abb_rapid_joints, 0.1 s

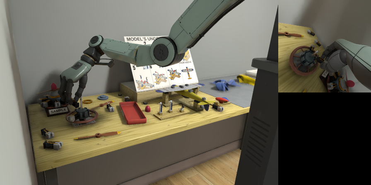R joints -40 34 61 43 -87 -93, 459 513 888, 6 19 -98, -66 74 10, 15, tips 20 41 148, 31 74 149, 8 75 150, -14 51 68. Torso joints 706. Camera -414 446 1196, 92 -23 -31, -24 -97 2
MoveAbsJ [-40.3,34.4,61.3,43.2,-87.3,-93.1], vmax, fine, tool0;
g_MoveTo 14.7;
Set_thumb [19.6,41.0,148.4];
Set_index [30.6,74.4,149.5];
Set_middle [7.8,75.2,149.9];
Set_ring [-13.8,50.9,67.7];
Set_torso [705.9];

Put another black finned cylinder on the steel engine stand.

MoveAbsJ [-40.3,34.7,60.7,43.3,-87.4,-93.7], vmax, fine, tool0;
g_MoveTo 0.1;
Set_thumb [23.4,73.9,134.6];
Set_index [28.4,58.9,143.9];
Set_middle [6.9,58.2,142.0];
Set_ring [-13.8,50.9,67.6];
